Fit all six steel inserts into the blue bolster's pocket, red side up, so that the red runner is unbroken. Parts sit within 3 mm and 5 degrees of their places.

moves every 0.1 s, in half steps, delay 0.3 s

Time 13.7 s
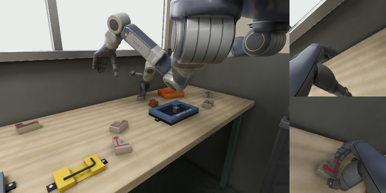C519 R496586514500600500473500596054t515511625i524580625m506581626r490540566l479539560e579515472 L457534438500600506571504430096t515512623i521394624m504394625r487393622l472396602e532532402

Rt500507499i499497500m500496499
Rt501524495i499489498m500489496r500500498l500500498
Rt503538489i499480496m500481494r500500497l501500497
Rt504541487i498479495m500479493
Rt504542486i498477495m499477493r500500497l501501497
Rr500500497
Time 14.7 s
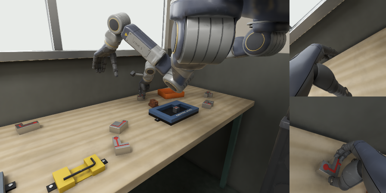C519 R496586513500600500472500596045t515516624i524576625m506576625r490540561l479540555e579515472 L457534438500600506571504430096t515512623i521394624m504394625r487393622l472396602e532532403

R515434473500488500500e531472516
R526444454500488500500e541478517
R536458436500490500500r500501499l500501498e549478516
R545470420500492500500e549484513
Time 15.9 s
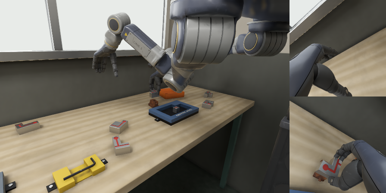C519 R516568478500600501452499588045t515516625i524576625m506576625r490542556l478542551e603505479 L457534438500600506571504430096t515512623i521394624m504394625r487393622l472396602e532532402

R547506411500492500500e501514498
R546508416498490499500e497516497
R537510429498486499500e497512497
R527512447498484499500e501508498
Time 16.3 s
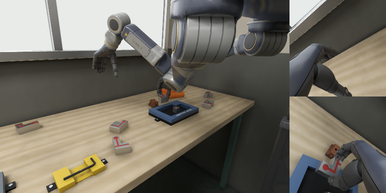C519 R529569456499600501446499584045t515516625i524576625m506576625r490542556l478542551e607507479 L457534438500600506571504430096t515512623i521394624m504394625r487393622l472396602e532532402

R517512467498486499500e506502500
R509508484500490500500
R502502494500494500500
hold
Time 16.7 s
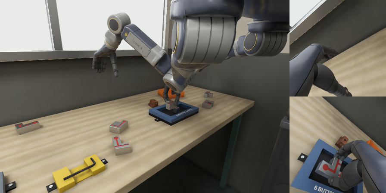C519 R535572445500600500438500579045t515516625i524576625m506576625r490542556l478542551e607509478 L457534438500600506571504430096t515512623i521394624m504394625r487393622l472396602e532532402

hold
hold
R501500496499500502500
R504504495497500503500
R504504495497500503500
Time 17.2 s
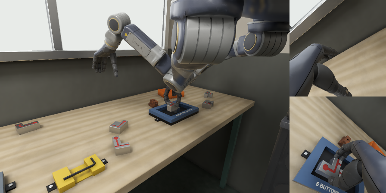C519 R535573444500600500435500576045t515516625i524576625m506576625r490542556l478542551e608509478 L457534438500600506571504430096t515512623i521394624m504394625r487393622l472396602e532532402

R500504497
R500506497
R500510497
R501512498
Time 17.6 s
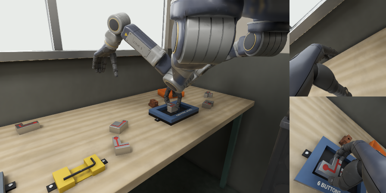C519 R536575444498600499435500576045t515516625i524576625m506576625r490542556l478542551e609510478 L457534438500600506571504430096t515512623i521394624m504394625r487393622l472396602e532532402

R501510498
R500508497
R500510497
R501514496
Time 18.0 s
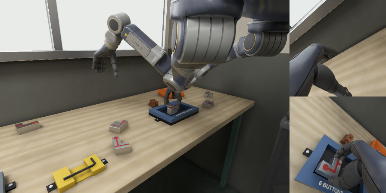C519 R536577444498600499435500576045t515516625i524576625m506576625r490542556l478542551e610512478 L457534438500600506571504430096t515512623i521394624m504394625r487393622l472396602e532532402

R501514496e498506499
R501508496e497500500
Re499496502
hold
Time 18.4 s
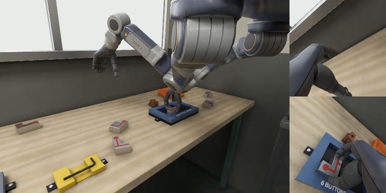C519 R536581444498600499435500576045t515516625i524576625m506576625r490542556l478542551e610514477 L457534438500600506571504430096t515512623i521394624m504394625r487393622l472396602e532532402

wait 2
Lr500502500
Li501500500m501500500r500520501l501508504
Li502500500r501552487l503537506
Lm502500500r502562458l507561486
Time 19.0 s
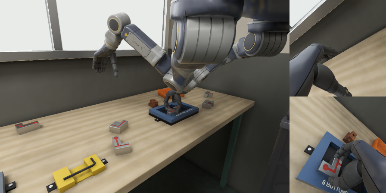C519 R536582444498600499435500576045t515516625i524576625m506576625r490542556l478542551e609514477 L457534438500600506571504430096t515512623i521394624m504394625r487393622l472396602e532532402

Li502500500r502542447l506554460
Lr502515460l505527455
Lr501502486l501504473
Lr500500498l500500491
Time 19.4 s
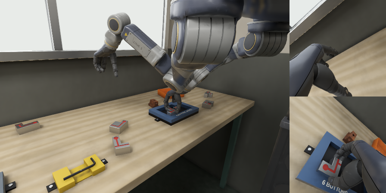C519 R536582444498600499435500576045t515516625i524576625m506576625r490542556l478542551e609514477 L457534438500600506571504430096t515512623i523395624m506394625r489455595l476448600e532532402

R500500497t504533491i498483496m500484495r500501500 Lr500500498
R500502497t501512498i499494499m500494499 Lr500500498l500500498
R500502497t500499500i500501500m500501500r500499500 Lr500500498
Rt499498500i500502500m500502500r500499500 Lr500500498l500500498
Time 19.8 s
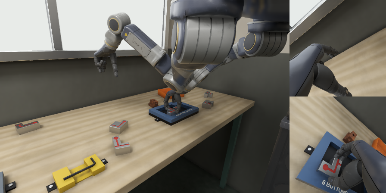C519 R536582444498600499435500576045t515516625i524576625m506576625r490542556l478542551e609514477 L457534438500600506571504430096t515512623i524395624m506394625r490460569l479461563e532532402

Rt500498500i500503500m500503500 Ll500500498
Rt500497500i500504500m500504500 Lt500492501i500511501m500508500
Rt500492500i500510500m500509500r500500503l500499504 Lt500488501i500515501m500512500
Rt500494500i500507500m500507500r500499504l500499503 Lt500488501i500513500m500512500
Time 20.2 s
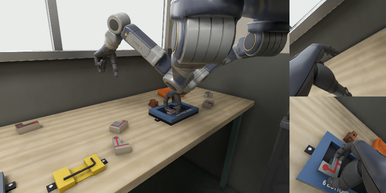C519 R536582443498600499435500576051t515513625i524578626m506579626r490542556l478542551e609514477 L457534438500600506571504430096t515512623i524395624m506394625r490460566l479461561e532532402

Rt500497500i500503500m500503500r500499507l501498506 Lt500488500i500511500m500512500
Rt500501500l500500503 Lt500487500i500512500m500512500
Rr500500504l500500503 Lt500487500i500512500m500512500
Rr500500502l500500502 Lt500488500i500510500m500512500
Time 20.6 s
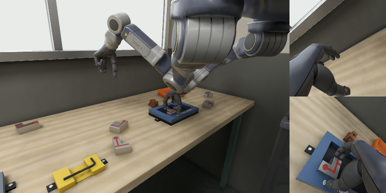C519 R536582443498600499435500576065t515506625i524586626m506586626r490541560l478541554e609514477 L457534438500600506571504430077t515500624i524410625m506406625r490460566l478461560e532532402

Rr500500502 Lt500491500i500505500m500505500
Lt500497500i500503500m500505500
Rl501500501 Lt500498500m500504500
Lt500498500i500503500m500503500
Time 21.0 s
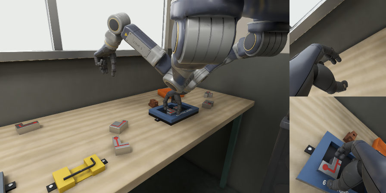C519 R536582443498600499435500576063t515508625i524586626m506585626r490540565l478540558e609514477 L457534438500600506571504430047t515485624i524424625m506421625r490460566l478461560e532532402

Lt501490498i499506499m500505498r500499498l501499498
Rl500499501 Lt500497500i500501500m500502500r500499500l501500500
Lt500501500i500498500m501500500r500500501
R500492497 Lm500498501l500500501
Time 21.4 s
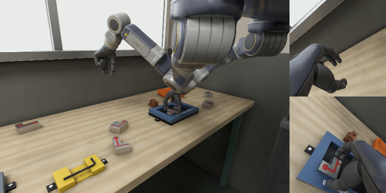C519 R536582443498600499435500576063t515508625i524586626m506585626r490540566l479540559e609514477 L457534438500600506571504430040t515481624i524427625m506425625r490460566l478461560e532532402

R500482497
R505468504500498497500
R511456515500494497500
R521454534501488493500e552436507
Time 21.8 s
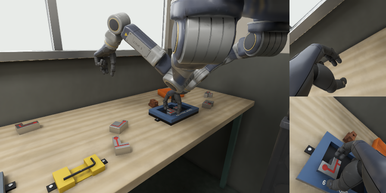C519 R536581443498600499435500576063t515508625i524586626m506585626r490540566l479539560e609514477 L457534438500600506571504430039t515480624i524426625m506426625r490460566l479461560e532532402

R536462557500480487500e575416498
R548470573502474483500e591408486
R553476582503472481500e587410475
R553480585504470480500e569410469
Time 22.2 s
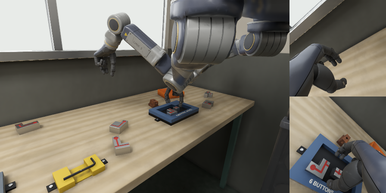C519 R539573449503600499430503572063t515508625i524585626m506585626r490540566l478539560e615506478 L457534438500600506571504430040t515480624i524426625m506426625r490460566l479461560e532532402

R553480585506470481500e564436465
R555478587507470482500e567478465
R555480587508468481500e557496470
R556480585508468481500e541490474
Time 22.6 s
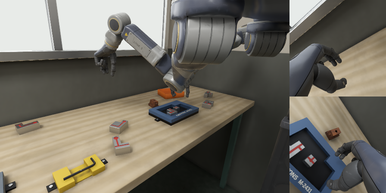C519 R551568468517598503417512555063t515508625i524585626m506585626r490540566l478539560e633486474 L457534438500600506571504430040t515480624i524426625m506426625r490460566l479461560e532532402

R555480584510468482500e535502477
R553480582510468482500e531508482
R556480582513468482500e520502486
R558480583514468483500e516496487
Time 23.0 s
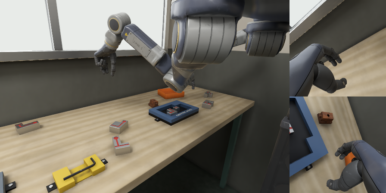C519 R564563488528595514409521536063t515508625i524585626m506585626r490540566l478539560e646481466 L457534438500600506571504430040t515480624i524426625m506426625r490460566l479461560e532532402

R558480583514470483500e515500489
R556480582515470486500e512508492
R556480582516468487500e511512493
R556480582516468487500e508514497
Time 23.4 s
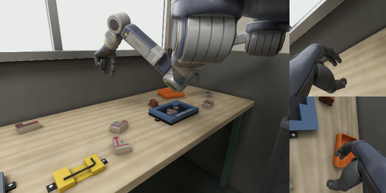C519 R577559508534589530406530517063t515508625i524585626m506585626r490540566l478539560e652482462 L457534438500600506571504430040t515480624i524426625m506426625r490460566l479461560e532532402

R554482578516470487500
R545484565515476489500
R532488543511482493500
R517492523508490497500
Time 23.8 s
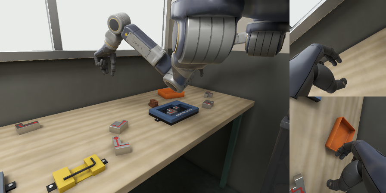C519 R589555528534581547408539499063t515508625i524585626m506585626r490540566l478539560e655484460 L457534438500600506571504430040t515480624i524426625m506426625r490460566l479461560e532532402

R506496508
hold
R500498497500500500500
hold
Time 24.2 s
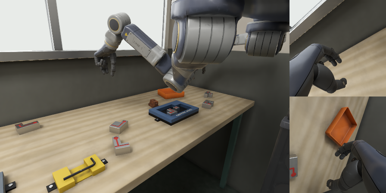C519 R595553537531577556410543492063t515508625i524585626m506585626r490540566l478539560e656487460 L457534438500600506571504430040t515480624i524426625m506426625r490460566l479461560e532532402

hold
hold
hold
L500498494
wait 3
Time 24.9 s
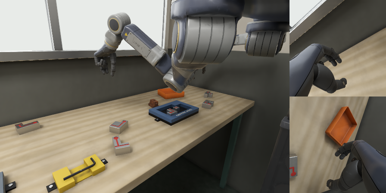C519 R595553537531577556410543492063t515508625i524585626m506585626r490540566l478539560e656488460 L457534438500600506571504430040t515480624i524426625m506426625r490460566l479461560e532532402

L500498497
L500496500500502503500
L499490504500504506500
L501486511499506507500
L503480515499508510500e491506498
L503476521500512516500e488512495
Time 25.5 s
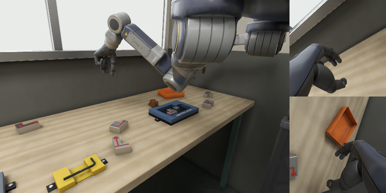C519 R595553537531577556410543492063t515508625i524585626m506585626r490540566l478539560e656488460 L457533438499600506571505430040t515480624i524426625m506426625r490460566l479461560e532532402

L503472527500514518500e488510495
L507466532500516521500e485508495
L510462538499520523500e483508496
L513460540499522526500e480508496
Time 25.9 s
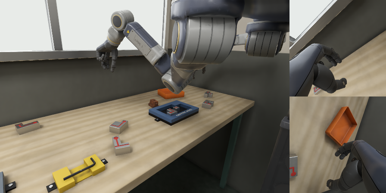C519 R595553537531577556410543492063t515508625i524585626m506585626r490540566l478539560e656488460 L457529443489599505564511424040t515480624i524426625m506426625r490460566l479461560e530533402

L515458541499524528500e477510493
L515454541500526531500e471508494
L516448540500528531500e463506494
L514444536502530531500e450504494
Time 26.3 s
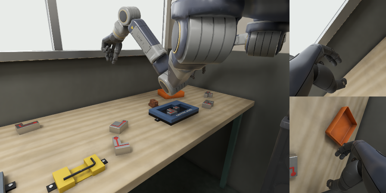C519 R595553537531577556410543492063t515508625i524585626m506585626r490540566l478539560e656488460 L459520452472596507549521415040t515480624i524426625m506426625r490460566l479461560e527534401

L507440529503530534500e440502491
L502440523501532535500e429498487
L500440513500534537500e419494481
L496444505497536537500e410490473
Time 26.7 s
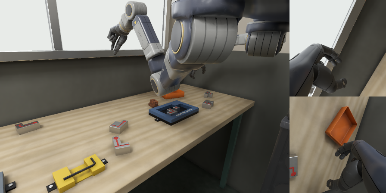C519 R595553537531577556410543492063t515508625i524585626m506585626r490540566l478539560e656488460 L461508461452586515523529407040t515480624i524426625m506426625r490460566l479461560e518536400

L495452496494538537500e404486465
L498468490489538538500e403484456
L499490486482538537500e405484445
L499512483476536535500e408482435
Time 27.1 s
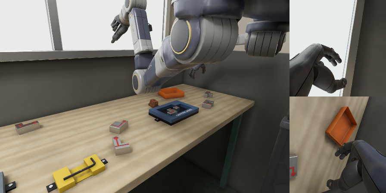C519 R595553537531577556410543492063t515508625i524585626m506585626r490540566l478539560e656488460 L460495465435570528490529405040t515480624i524426625m506426625r490460566l479461560e501534396

L498534475471536531500e415482427
L496556468468536525500e421482420
L493574459462536520500e428480412
L490588447459534515500e436476409
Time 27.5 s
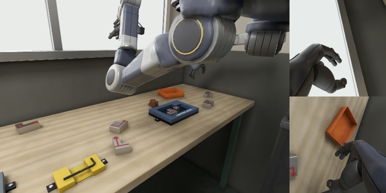C519 R595553537531577556410543492063t515508625i524585626m506585626r490540566l478539560e656488460 L460495463426556538458507409040t515480624i524426625m506426625r490460566l479461560e480531384

L488600434458532506500e447478405
L487610423456528499500e457478403
L489614412456526494500e465476402
L494612403458524488500e474478404
